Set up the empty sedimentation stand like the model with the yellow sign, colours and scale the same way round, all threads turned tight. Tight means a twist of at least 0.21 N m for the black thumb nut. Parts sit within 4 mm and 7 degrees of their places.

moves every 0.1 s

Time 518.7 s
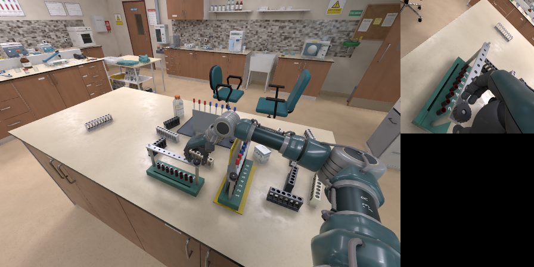C536 R495619367500600500408500540042t515519625i524575625m506575626r490540564l479539559e587574314 E471535

R499499497r500500502
Rr500500502
Rt500503500i500497500m500497500
Rt500509500i500492500m500491500
R500500498500501500500t500512500i500488500m500487500
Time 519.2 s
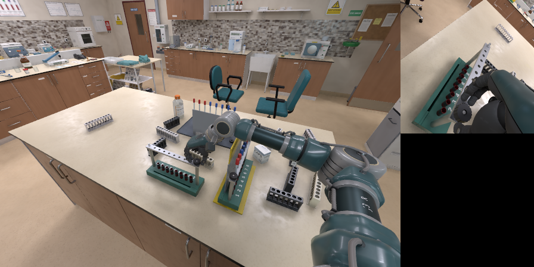C536 R495619367500600500408499540031t515524625i524570625m506570626r490540566l479539560e587574314 E471535

Rt500512500i500488500m500488500
R499499498500502500500t501503499i500500499m500500499r500500499
Rt501506497i500502499m500502498r500500497l500500498
R498500498500501499500t502511496i499500498m500500497l501500497
R499499498500501500500t501511497r500500497
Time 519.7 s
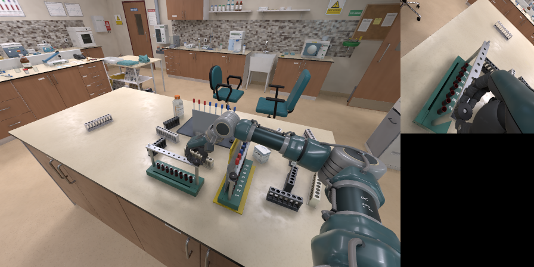C536 R496619367500600500409500542022t515528624i523565624m506565624r490540564l479539558e587574314 E471535

R498498498500503500500t501512497i499496499m500496499r500500497l501501497
R498498499500509500500
R498498499500518500500i500496500r500500497l500500498
R499498499500530500500r500500497l500500498
R499499499501540500500t503511497l500500498
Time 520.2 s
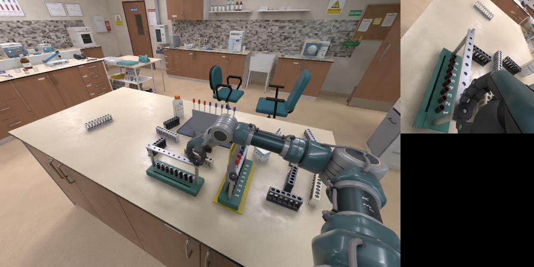C536 R496619367500600499428501570021t514528624i524565625m507564624r490540559l479539554e588574314 E471535

R499499499501545500500t503512497i499496499m499496499r500501497l500501498
R499499499500547500500l500501498
R499499499500547500500
R499499499501548500500r500501499l500501499
R500499499500548499500l500501499
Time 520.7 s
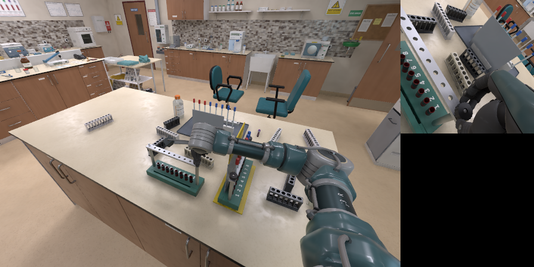C536 R496619367499600500505500600021t514528624i523564625m506563624r490541557l478541552e578579320 E471535

R500499499500546499500r500501499
R500499499500530499500
R500499499501512499500
hold
hold
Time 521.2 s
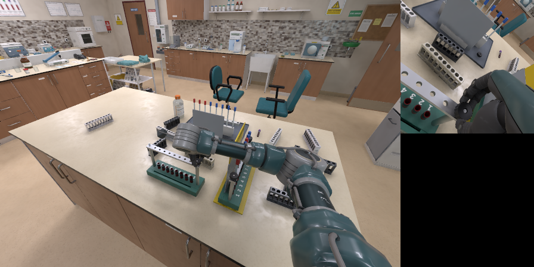C536 R496619367500600500539500592021t515528624i523564625m506563624r490542556l478541551e567583324 E471535

Rt502510498m500498499r500501500
R500499499500499500500t500504499i500499500m500499500
R500499499500494500500t500499500i500501500m500501500r500499500
R500499499500486500500t500499500m500502500r500499500
R499499498500469500500t500498500i500502500m500503500
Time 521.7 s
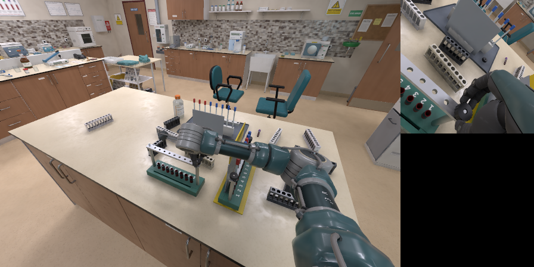C536 R496619367500600500525500597024t515526624i523565625m506564624r490542556l478541551e570583323 E471535

R499499497500452500500t500498500i500503500m500503500e541484482
R500499497500444500500t500495500i500506500m500506500r500500501l500500501
R500499498500444501500t500494500i500507500m500507501r500500503l500500503
R499499499500449501500m500507501r500499504l500499503e525484485
R498499500501454501500r500499507l501498505
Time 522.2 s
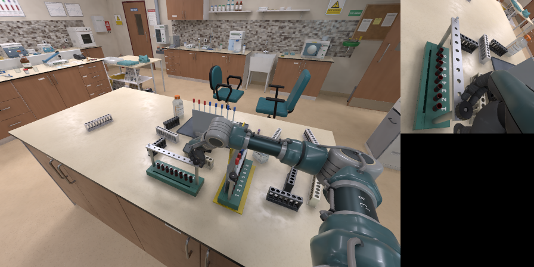C536 R496619366501600500435501576038t514520624i523573625m506573625r490541560l478541554e586575315 E471535

R497498501501461502500i501502500m501502500l500499503
R498498500500477502500t501499500l500500503
Rr500500502l500500502
Rr500500502
Rl501499502
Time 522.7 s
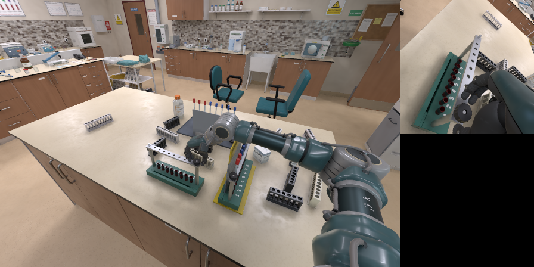C536 R496619367500600500416500555040t515519624i524575625m507574625r490540565l478540558e588573313 E471535

hold
hold
Rt500506500i500494500m500494500
R499500498500501500500t500511500i500489500m500489500
Rt500511500i500489500m500489500
R499499498500502500500m500494500
